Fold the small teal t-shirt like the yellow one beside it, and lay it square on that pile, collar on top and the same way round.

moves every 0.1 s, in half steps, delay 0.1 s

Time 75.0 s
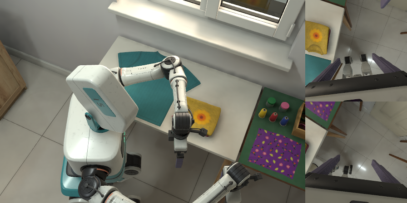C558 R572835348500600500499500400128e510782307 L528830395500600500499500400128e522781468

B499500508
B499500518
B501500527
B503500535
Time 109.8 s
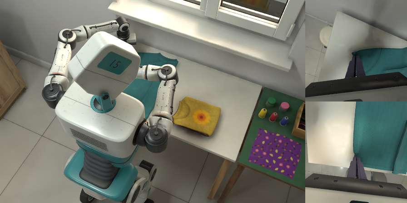C558 R445883489500600501590500457003e517802473 L460883566500600500600500509004e398800526

hold
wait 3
R504498499500500503500 L501494499501504501500
R504492499503500506500 L501482499505508503500
R503488497502500509500 L504472499508512503500
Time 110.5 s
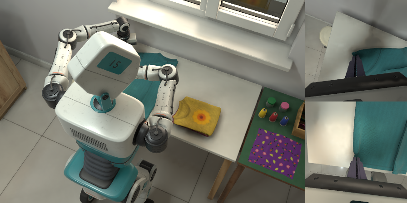C558 R445883488499600501590501457003e518802473 L461882565500600501600500508004e399800526

R503486497504500510500 L506468497508514503500
R504486499505500512500 L509470495508514503500
R504486499505500512500 L513468494508516506500
R507484496505500512500 L519466491509516508500
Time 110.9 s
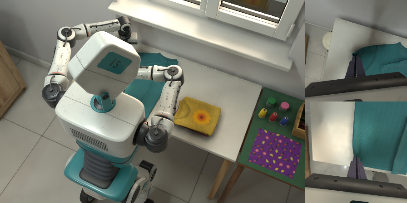C558 R446880488492600504590509458003e524802471 L462876565498600507600503498004e398796526

R509484495506500513500 L525466489511518506500e523474496
R512486495508500515500e545496481 L532468485511520506500e526472493
R512486495508500515500 L535468482511520509500
R515484492506500516500 L541470480511520509500
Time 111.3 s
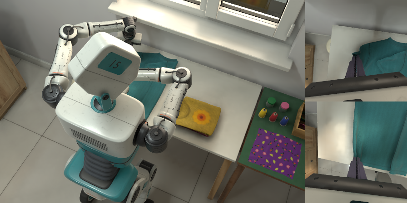C558 R448877487482598509589520458003e533801468 L467869562494599516599508485004e402791525

R516486491506500516500 L545474478511522509500
R519490491506498516500 L549478477512522511500
R519492491506498516500 L551482476512522511500
R519494491506500516500 L552486475511522512500
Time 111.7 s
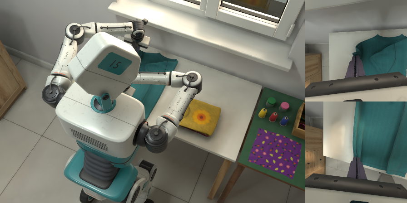C558 R451874486471595514586533460003e545802462 L477863558490596525594518471004e412787522

R519496491508502515500 L554492473511522512500e559486476
R520498490508500515500 L554498473511522512500
R520502490508500517500 L554504473511524512500
R519506491508500517500 L551512476512524513500
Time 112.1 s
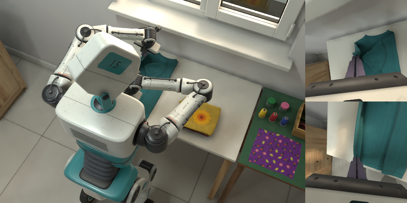C558 R456872484460590519581545462003e556806454 L489861552486593535586529458004e425785517

R517506492506500516500 L547516477512522513500
R515506492508500515500 L541518480509520513500
R513510494508500515500 L538522482509520513500
R510512493506500513500 L532526485509520513500
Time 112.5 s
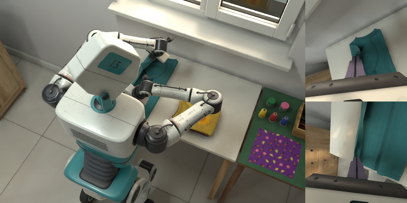C558 R459874482449583524575556465003e565812443 L499864547483588545574541447004e437788512

R509512495506500513500 L526528487509520513500
R507512496506500513500 L520528490508518512500
R506512497505500512500 L517528492506516513500
R506512497505500512500 L512528495505514512500
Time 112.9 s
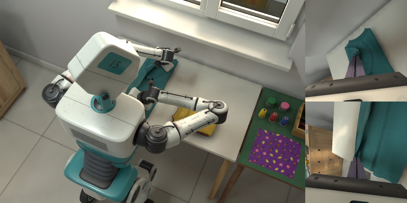C558 R461876481441576528569565468003e570817434 L505870544482583553562552440004e445793506

R504512499505500512500 L507528496507514510500
R501510499504500510500 L506524497505514509500
R500510500504500507500 L501520499504510510500e506524495
R500506500 L500512500503506506500
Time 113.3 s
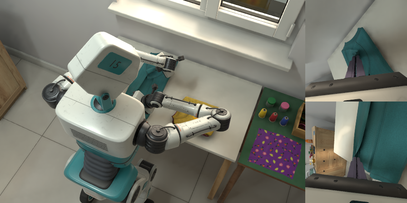C558 R462879480435570530563572470003e573821427 L507876543481579558551559437004e449797503

hold
hold
hold
hold
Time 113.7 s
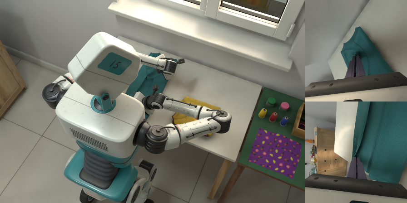C558 R462879480434568531562573471003e573822426 L507877543480578560547561436003e450799503

Le500510503
Le494522508
Le491530511
Re499502499 L500502500e491536508
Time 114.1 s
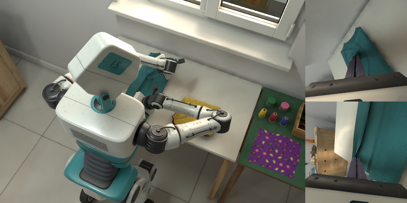C558 R462879480434568531562573471003e573822426 L507877543480578559548561436003e449802504

Re500496500 L501502499e495534507
L506498495e503524497
L510498491
R500498500 L516498488
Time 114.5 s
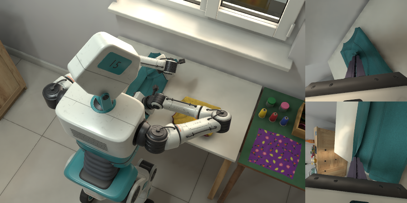C558 R462879480434568531562573471003e573821426 L508877543480578559548561436004e448808505

R500498500500500500513 L513500488500500500515
hold
hold
hold
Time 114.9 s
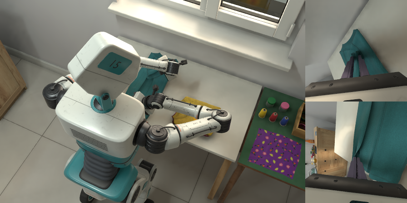C558 R462879480434569531562573471003e573821426 L510877541480578559548561436019e450809503

hold
hold
R501498499500500500504 L501500499500500500503
R507492496 L505498493
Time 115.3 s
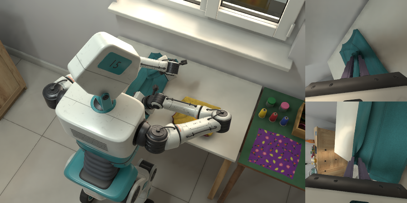C558 R462879480434568531562573471019e573821426 L510877541480578560548561436022e450809503

R513486494 L508496488499500499504
R516482494497500497500 L512492484495498494500
R517478492495500491506 L515490478491498490500
R520474490494500487500 L517486474489498488500
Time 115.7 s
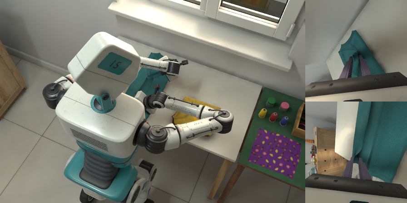C558 R465876479435570530563571470026e575818424 L512876538482580557550558435026e450808502

R526472487492500483500 L516480473487498485500
R531470486490500480500 L512472471484496485500
R535464485489500475500 L504464475478498485503
R543458483486498472500 L494454476474500486500
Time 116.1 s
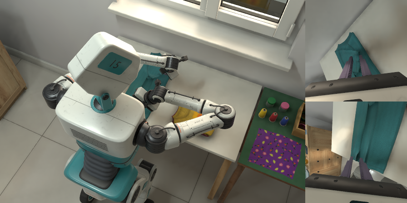C558 R471869476446580526572560466026e575810426 L515871532490587548557544431026e448806505

R552454480485498471503e494426511 L480446480472504487500
R561452478485500468500 L467444484472508490500
R552458480487500471500 L465452488476508494500
R529476490491500484500 L481474493487504498500
